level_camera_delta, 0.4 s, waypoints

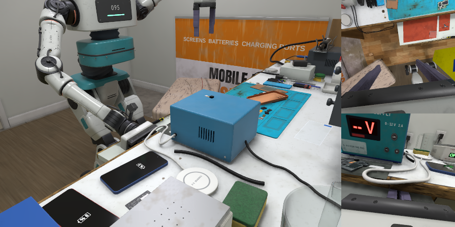R 0 427 595, 79 23 -57, -58 0 -81, 6. L 166 139 1262, 0 100 0, -63 0 -77, 128. Camera 449, -1 42 91, 100 3 0

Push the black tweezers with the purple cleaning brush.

R490500491500504501494
